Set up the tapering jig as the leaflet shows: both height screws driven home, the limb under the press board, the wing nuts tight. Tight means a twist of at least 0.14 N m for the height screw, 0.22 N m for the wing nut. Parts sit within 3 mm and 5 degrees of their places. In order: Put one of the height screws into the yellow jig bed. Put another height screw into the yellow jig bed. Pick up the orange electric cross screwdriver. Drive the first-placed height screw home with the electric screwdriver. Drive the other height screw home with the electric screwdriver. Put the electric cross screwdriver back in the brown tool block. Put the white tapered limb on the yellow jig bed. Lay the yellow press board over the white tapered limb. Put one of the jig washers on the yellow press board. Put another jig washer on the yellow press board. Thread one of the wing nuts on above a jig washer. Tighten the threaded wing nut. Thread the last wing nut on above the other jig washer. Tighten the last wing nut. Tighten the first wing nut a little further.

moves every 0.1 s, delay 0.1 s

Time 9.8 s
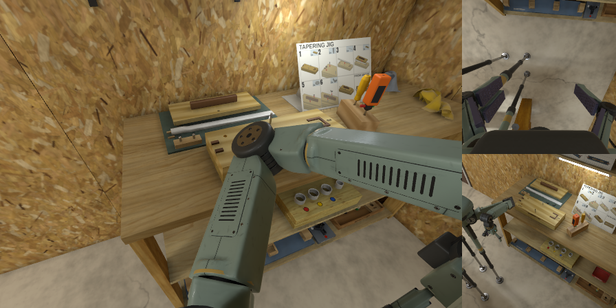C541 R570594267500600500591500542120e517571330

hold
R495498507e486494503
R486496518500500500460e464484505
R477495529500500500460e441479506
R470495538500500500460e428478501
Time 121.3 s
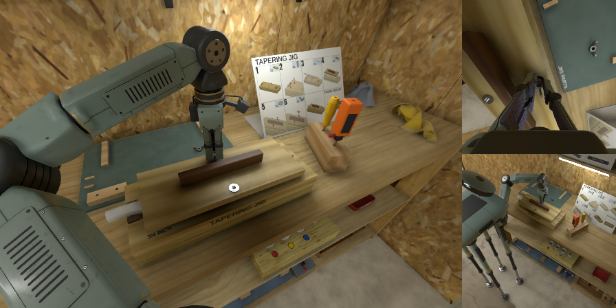C541 R491588351501600500502500600015e425553293

R500500500500557500500e501497499
R500500500500557500500e500502501
R500500500500556500500e500499500
R500500500500558500500e500503502
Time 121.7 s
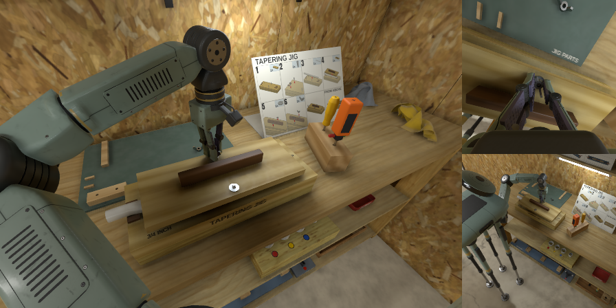C541 R491588351500600500576500565015e425552293

R500500499500558500500e500499499
R500500499500558500500e499503501
R500500499500557500500e499507503
R500500499500553500517e499503501
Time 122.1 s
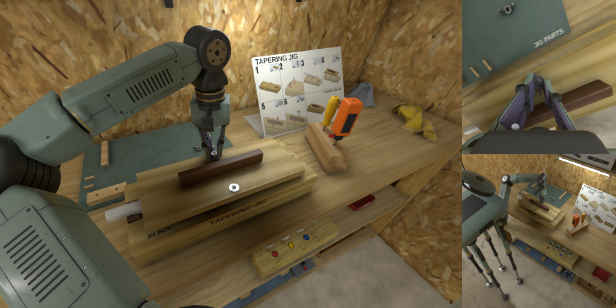C541 R491588351500600500599500487015e425553294

R500500499500533500500
hold
hold
R500500500500500500500
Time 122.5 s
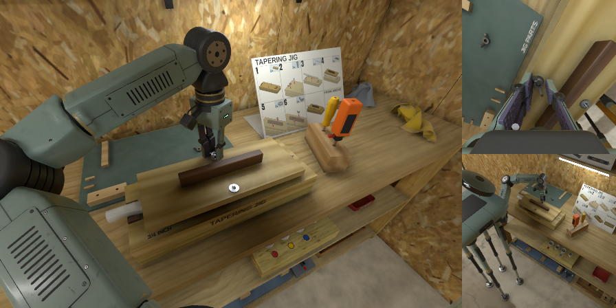C541 R491588350500600500580500441028e425554294

hold
R500500500500496500518
R500500501500477500500
R500500501500456500500e502481490
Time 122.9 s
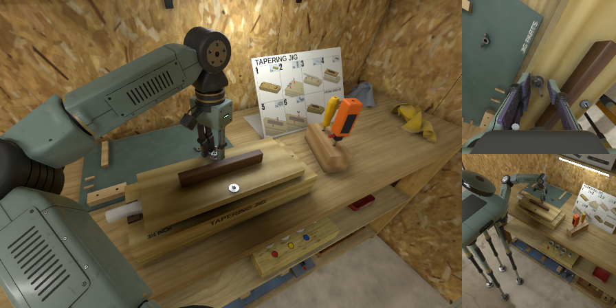C541 R491588350500600500582500442033e425554294

R501499500500446500500
R501499500500444500500
R500500501500443499500e502485492
R500500501500444499500e501492495
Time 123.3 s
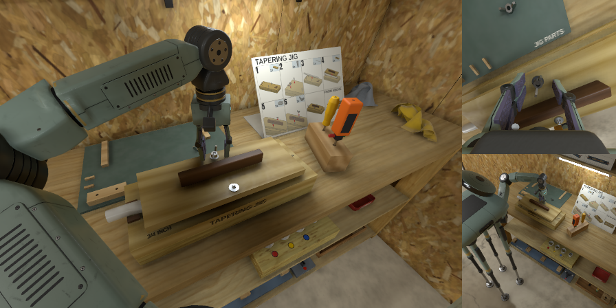C541 R491588350500600500599500510050e427545290

R500500500500444500500e499501500
R500500501500444500500e500501501
R500500501500444500500e499502501
R499500500500443500500e499503501
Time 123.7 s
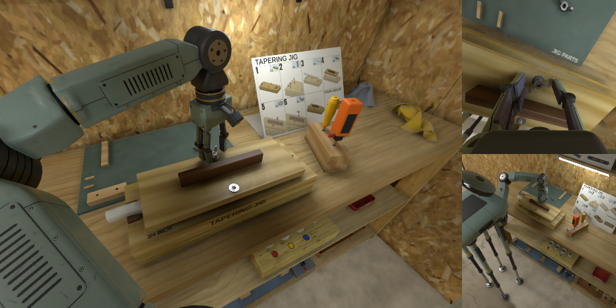C541 R491588351500600500560500580050e427544289

R500500500500444500500e500500499
R499500500500444500500e500499499
R499500501500443500500e501497499
R499500500500443500500e500501501
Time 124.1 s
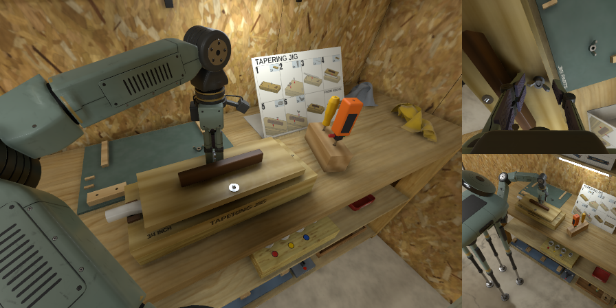C541 R491588351500600500482500598050e427544289

R500500500500443500500e500500500
R500500500500443500500e499501500
R499500500500444500500e499503501
R499500499500444500500e500500499
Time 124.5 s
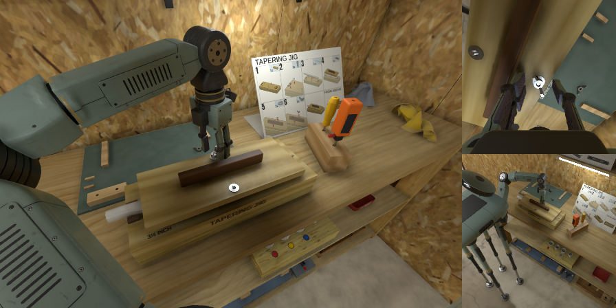C541 R490588351500600500415500553050e427544289

R500500499500444500500e500498498
R500500499500443500500e500496497
R500500500500443499500e499502500
R500500500500444500500e499501500
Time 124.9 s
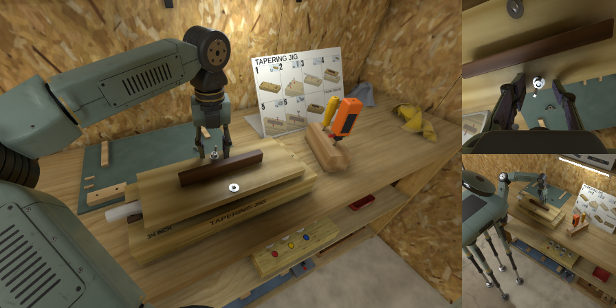C541 R490588351500600500404500473050e426543289

R500500500500443500500e500501501
R500500499500443500500e500502501
R500500499500444500500e500500499
R500500499499444500500e502493497
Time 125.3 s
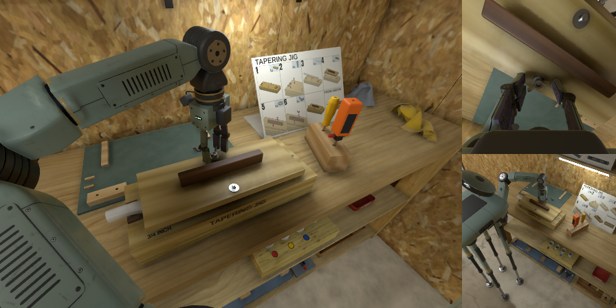C541 R490588351500600501454500411050e426544289

R501500500500443499500e501495498
R501500500500448500461
R500500500500466500500
R500499500500487500500
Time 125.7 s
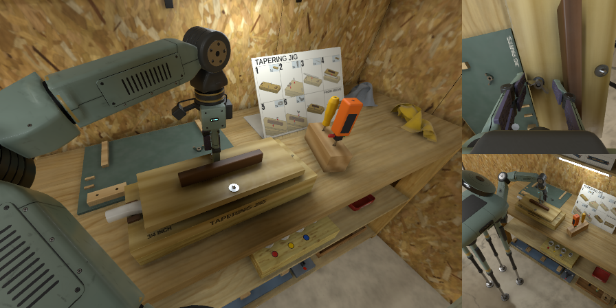C541 R491588350500600500533500406050e427541287

hold
hold
hold
hold
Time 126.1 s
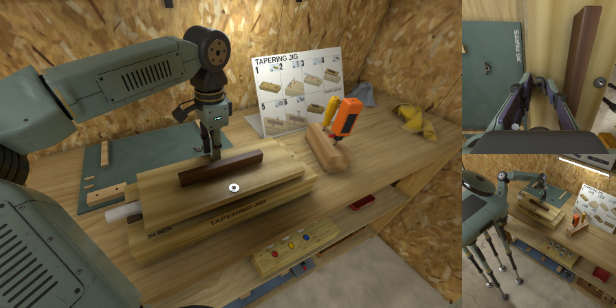C541 R490588351500600501544500410024e428539286

R500500499500500500500
hold
R499500499500500500495
hold
hold
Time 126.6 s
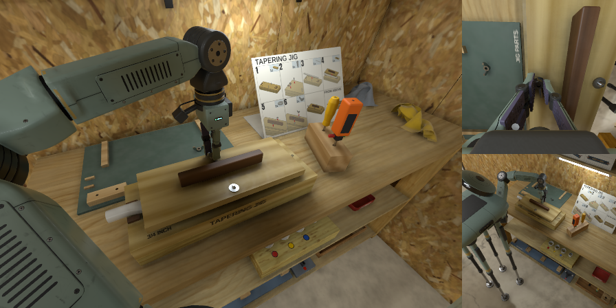C541 R491588350500600501544500410015e427540286

R499500499500523500500e497513507
R499500499500546501500
R499500499500557501500
R499500500500557500500
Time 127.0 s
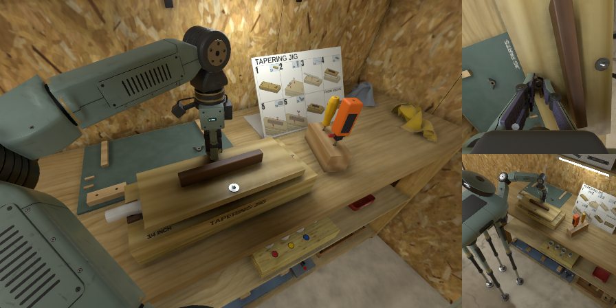C541 R491588350500600501503501400015e426544289

R499500500500557500500e497525513
R499500500500557500500e499511506
R499500500500556500500
R499500501500557500500e500499500
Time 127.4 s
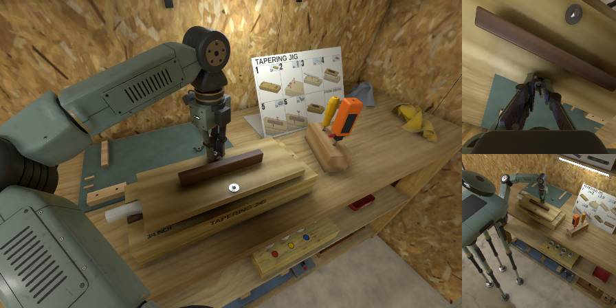C541 R490588350500600500428500430015e425552293

R499500501500557500500
R499500501501556500500e500498499
R499500501501556500500e500501500
R500500501501556500500e500497498
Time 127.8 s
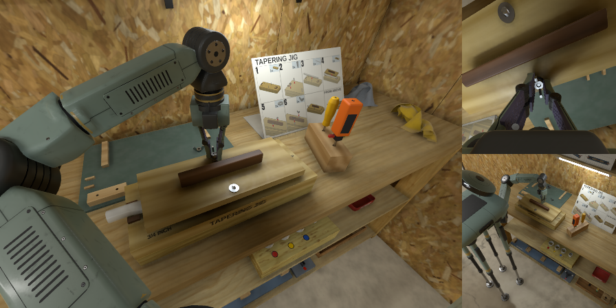C541 R490589351500600500400500506015e425553293

R500500501500556500500
R500500501500557500500e501498500
R500500501500557500500e501497499
R500500501501557500500e500495497
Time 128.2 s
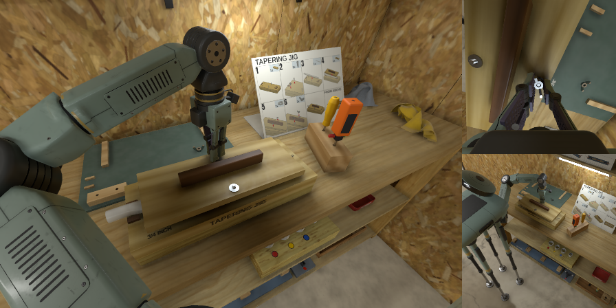C541 R490588351500600500437500578015e425553294

R501500501501556500500e500500500
R501500500500557500500e500499500
R501500500500556500500e500502501
R501500500500556500500e500500500
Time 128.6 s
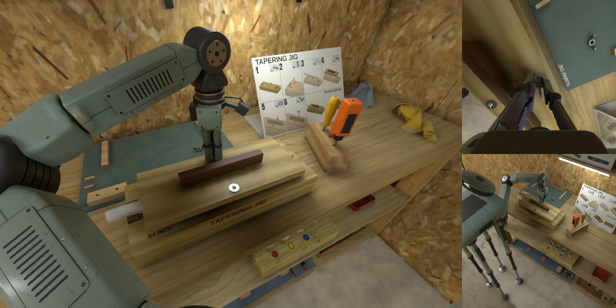C541 R491589351500600500514500599015e425552293

R501500500500557500500e500501501
R501500500500557500500e500498499
R501500499500557500500e500502501
R501500499500557500500e500500500
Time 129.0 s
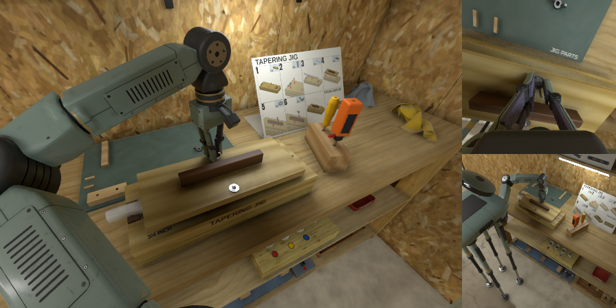C541 R491588351500600500582500557015e425552293

R500500499500557500500e500502501
R500500499500557500500e500499499
R500500499500556500500
R500500499500553500517
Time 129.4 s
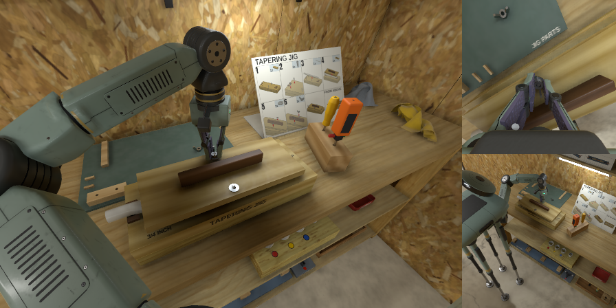C541 R491588351500600500597500477015e425553294

R500500499500533500500
hold
R500500500500502500500
hold
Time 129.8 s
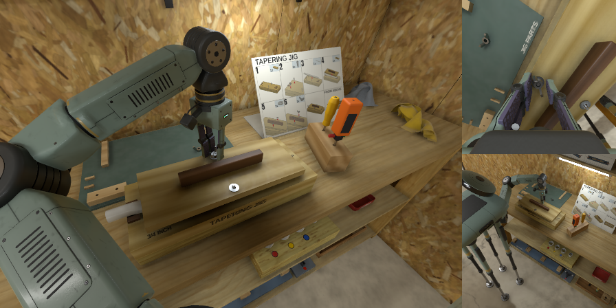C541 R491588350500600500581500441031e425557296

hold
R500500500500496500518
R500500500500477500500e500488494
R500500500500456500500
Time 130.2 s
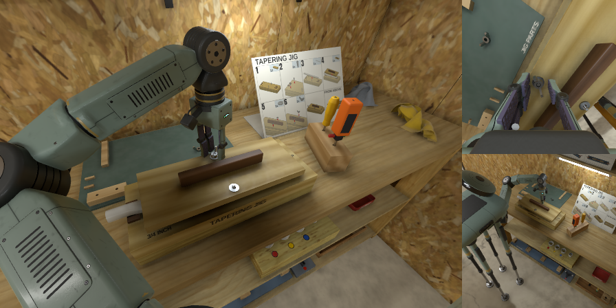C541 R491588350500600500584500446037e425557296

R500500500500445500500
R501500500500443500500
R501500501500444500500
R500499501500444500500
